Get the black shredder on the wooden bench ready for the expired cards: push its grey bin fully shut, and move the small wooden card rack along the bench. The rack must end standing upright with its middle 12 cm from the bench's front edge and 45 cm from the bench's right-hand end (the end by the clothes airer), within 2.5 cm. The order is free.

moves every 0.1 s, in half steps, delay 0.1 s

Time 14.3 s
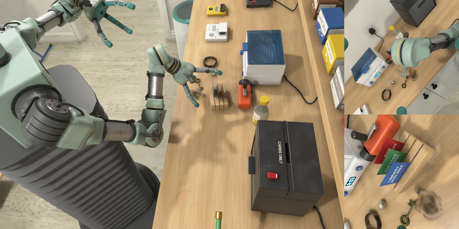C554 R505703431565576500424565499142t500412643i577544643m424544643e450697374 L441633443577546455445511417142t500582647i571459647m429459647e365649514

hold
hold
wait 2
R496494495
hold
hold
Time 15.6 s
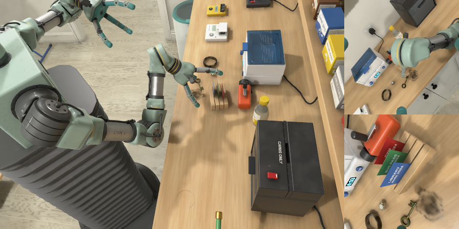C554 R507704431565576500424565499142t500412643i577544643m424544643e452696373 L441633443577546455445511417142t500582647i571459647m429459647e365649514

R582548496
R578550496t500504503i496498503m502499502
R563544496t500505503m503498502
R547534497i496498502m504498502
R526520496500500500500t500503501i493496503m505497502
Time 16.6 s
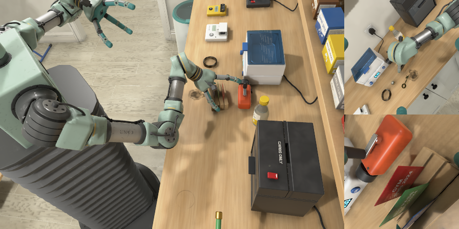C554 R525716430565576500424565500142t500418646i569540647m430540647e465688365 L441633443577546455445511417142t500582647i571459647m429459647e365649514

Rt500502501i497499502m503499502
Rt500501502i492497504m509496504
Rt500504503i484492505m517491505
Ri484492504
Rt500506502m515493504
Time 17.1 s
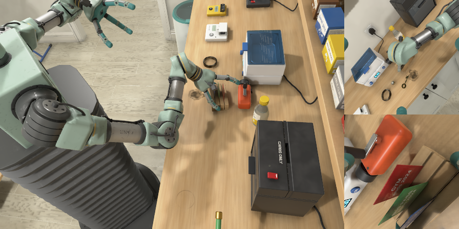C554 R525716430565576500424565500134t500427649i567536648m433537648e465688365 L441633443577546455445511417142t500582647i571459647m429459647e365649514

hold
hold
hold
hold
hold
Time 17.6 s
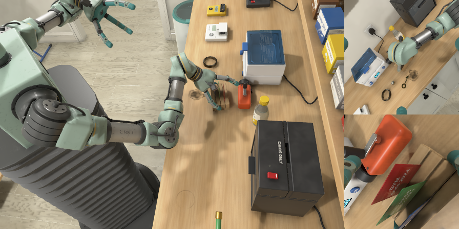C554 R525716430565576500424565500128t500433651i566533648m434533648e465689365 L441633443577546455445511417142t500582647i571459647m429459647e365649514

hold
hold
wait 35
R498494499
R498484499
R498472499
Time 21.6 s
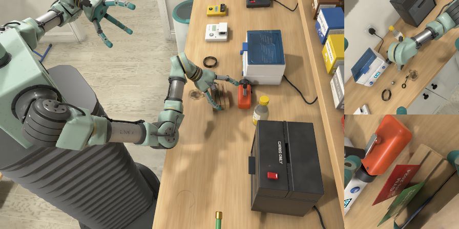C554 R525716430565576500424565500128t500433651i566533648m434533648e465689365 L441633443577546455445511417142t500582647i571459647m429459647e365649514

R499472498
hold
hold
hold
hold
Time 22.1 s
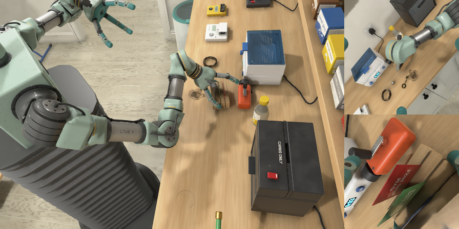C554 R525713430565576500424565500128t500433651i566533648m434533648e465688366 L441633443577546455445511417142t500582647i571459647m429459647e365649514

hold
hold
R497496497
hold
hold
R498496499
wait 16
R492496479
R484494461
R476494434
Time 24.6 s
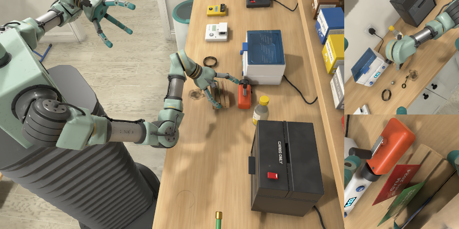C554 R525713430565576500424565500128t500433651i566533648m434533648e465688366 L441633443577546455445511417142t500582647i571459647m429459647e365649514

R468494413
R461494390500506500500
R455494376500512500500
R450496365500518500500
R448496361500524500500
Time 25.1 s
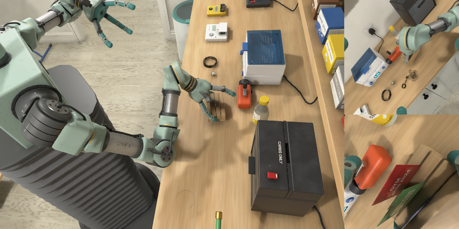C554 R518712412565576499424565502128t500433651i566533648m434533648e461696353 L441633443577546455445511417142t500582647i571459647m429459647e365649514

R448496359500528500500
R448496361500530500500
R448496361498532501500
R448498361498532501500 L498498499
R448498359498534501500e409542473
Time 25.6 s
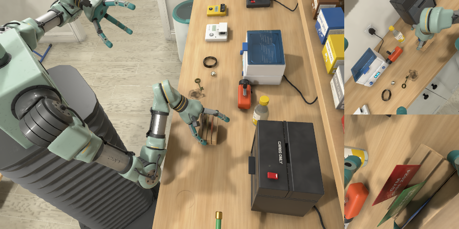C554 R508712385564576487426565516128t500433651i566533648m434533648e447706340 L441633443577546455445511417142t500582647i571459647m429459647e365649514

R450498358498532501500e401540481
R448498359500530500500e397538489
R448498359498526501500e400532486
R450500365498520501500e415522465
R455502378e432510439
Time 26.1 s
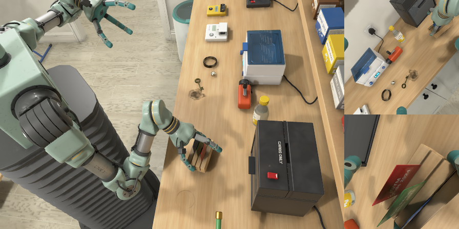C554 R499712357560576475430565530128t500433651i566533648m434533648e428713335 L441633443577546455445511417142t500582647i571459647m429459647e365649514

R462510401e448498417
R472518425e461490411
R482522453e474488426
R490520474e487490448
R495514489e495494470
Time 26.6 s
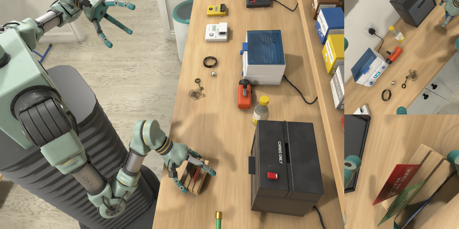C554 R493715341559576473431565532128t500433651i566533648m434533648e417714321 L441633443577546455445511417142t500582647i571459647m429459647e365649514

Re499498488
hold
hold
hold
hold
hold
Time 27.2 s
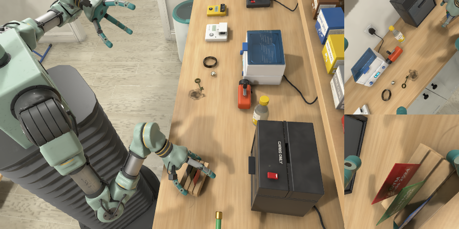C554 R492717340559576473431565532127t500433651i566532648m434532648e416713317 L441633443577546455445511417142t500582647i571459647m429459647e365649514

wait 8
Rt500498499i489498503m511497503
Rt500490497i498503500m502503500
Rt500481493i508509496m492509496
Rt500481493i512511494m488511494
Ri512511494m489511494
Ri506507496m494507496
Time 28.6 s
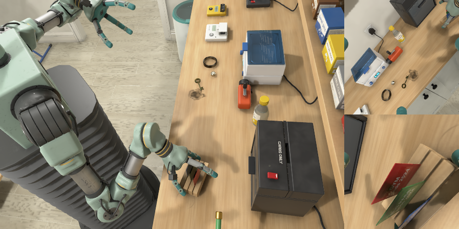C554 R492717340559576473431565532142t500416645i572539646m428539646e416713317 L441633443577546455445511417142t500582647i571459647m429459647e365649514

Ri501503499m499503499
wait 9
R500498500
hold
hold
hold
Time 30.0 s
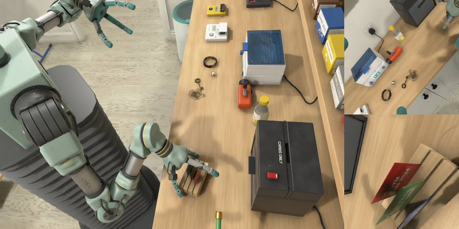C554 R492717340559576473431565532142t500411643i578545642m423545643e416713317 L441633443577546455445511417142t500582647i571459647m429459647e365649514

R499478498504500505500
R499456498506500513500e515522623
R501440498510500518500e530522702
R501436498511502522500e548500776
R499438498511502524500e573458804
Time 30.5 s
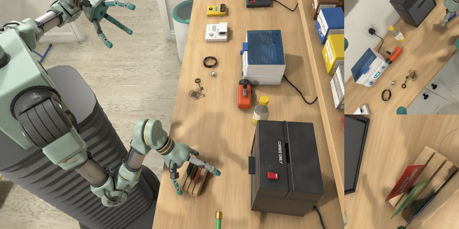C554 R493711340554580475427560534142t500411643i578545642m423545643e417715330 L441633443577546455445511417142t500582647i571459647m429459647e365649514

R496440495510502528500e605408798
R491440492512500532500e630366756
R490438488512498534500e644342699
R488434468513498531500e651340630
R484434432509498524500e655352558
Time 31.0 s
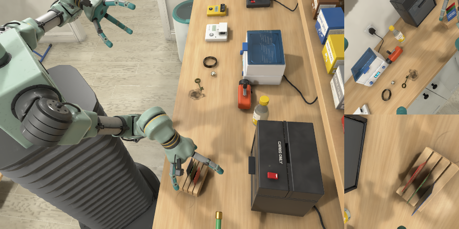C554 R493699339539590482418543538142t500411643i578545643m423545643e437700384 L441633444577546455445511417142t500582647i571459647m429459647e365649514

R480436396506500515500e653372496
R477444371e645392449
R476452369e626412425
R479462387e598434421
R483472415
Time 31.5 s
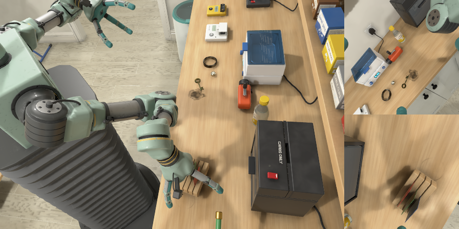C554 R489688319531594486415534539142t500411643i578545643m423545643e467674385 L441633443577546455445511417142t500582647i571459647m429459647e365649514

R490482451
hold
R498494492
hold
hold
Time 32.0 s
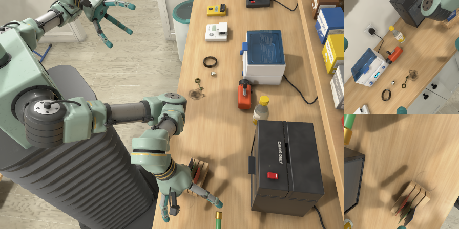C554 R488686311531594486415534539142t500411643i578545643m423545643e476668377 L441633443577546455445511417142t500582647i571459647m429459647e365649514

hold
hold
R499484511
R502466522
R505446538500502500500
R505436544
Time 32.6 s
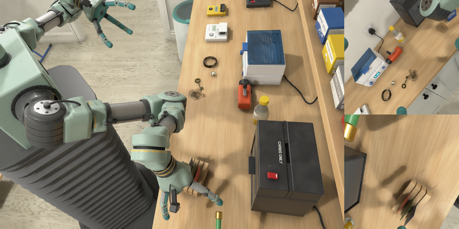C554 R488683312531594486415534539142t500411643i578545643m423545643e476667378 L441633443577546455445511417142t500582647i571459647m429459647e365649514

R505434544
R501440539
R502458527
hold
R499490504
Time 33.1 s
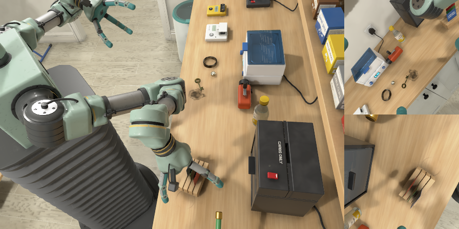C554 R489673320531594485415534540142t500411643i578545643m423545643e477657385 L441633443577546455445511417142t500582647i571459647m429459647e365649514

hold
hold
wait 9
R498498499500498500500
hold
hold
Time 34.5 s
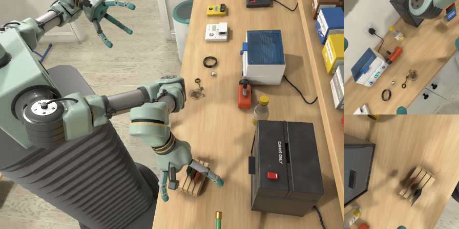C554 R490672321531594485415534540142t500411643i578545643m423545643e477656385 L441633443577546455445511417142t500582647i571459647m429459647e365649514

hold
hold
hold
hold
hold
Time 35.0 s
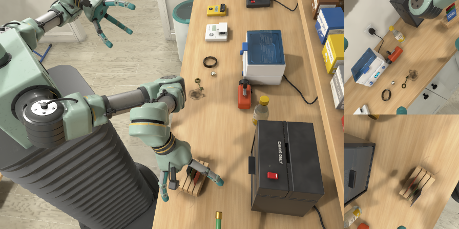C554 R490672321531594485415534539142t500411643i578545643m423545643e477656385 L441633443577546455445511417142t500582647i571459647m429459647e365649514

done
